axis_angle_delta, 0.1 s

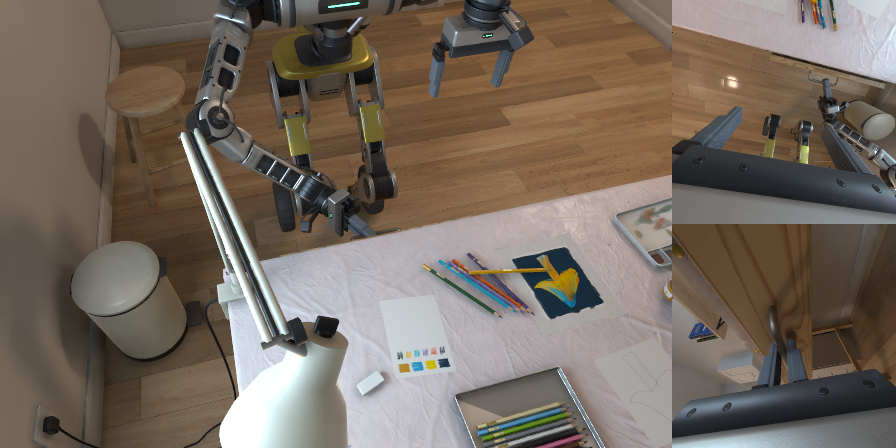R 534 -44 37, 88 47 0, 0 0 -100, 10. L 494 124 391, 0 0 -100, 0 -100 0, 110. Camera 1116 -276 893, -59 15 -79, 25 97 0

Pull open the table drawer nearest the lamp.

right position: -5.8 0.3 0.0; rotation: 0.00 0.00 1.00 7.5; gripper: 0.0
left position: -0.1 0.0 0.1; rotation: 0.20 -0.97 -0.12 0.1
